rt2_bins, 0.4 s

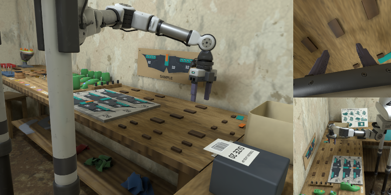R 703 -256 75, 0 1 -100, 90 -44 -1, 66. Base. Camera -149 -526 280, 82 52 -24, 54 -84 6

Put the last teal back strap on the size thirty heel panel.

0 164 60 127 128 127 181 103 128 128 128
